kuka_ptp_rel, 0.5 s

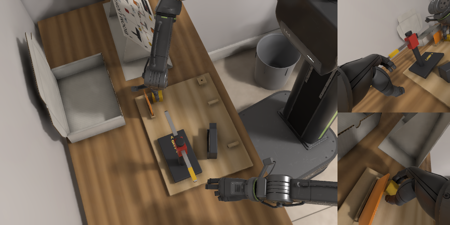R joints 99 22 -139 79 103 -69 162, 535 -219 36, 10 24 -97, -38 -89 -26, 31, tips 13 18 104, 20 62 105, 6 62 105, -8 34 54, -18 33 49. L joints 64 69 -79 107 84 -23 8, 542 214 149, 15 -36 -92, -84 45 -31, 52, tips 13 -7 104, 20 -71 105, 5 -72 105, -9 -34 55, -18 -33 50. Torso joints 714. Base. Camera 769 477 1289, -17 -43 -89, -87 49 -7

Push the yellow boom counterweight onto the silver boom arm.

R: PTP_REL {A1 8.98, A2 -0.48, A3 -1.96, A4 17.56, A5 -5.47, A6 1.06, A7 1.57}
R: GRIP(14.9)
R: SET_thumb({thumb_x 0.1, thumb_y 1.9, thumb_z -1.2})
R: SET_index({index_x -0.2, index_y -2.4, index_z -0.8})
R: SET_middle({middle_x -0.7, middle_y -2.3, middle_z -1.0})
R: SET_ring({ring_x 0.0, ring_y 0.0, ring_z -1.4})
R: SET_little({little_x 0.5, little_y 0.1, little_z -2.8})
L: PTP_REL {A1 0.08, A2 0.18, A3 0.05, A4 0.24, A5 -0.06, A6 -0.07, A7 0.15}
L: GRIP(51.5)
SET_torso({t1 -0.9})
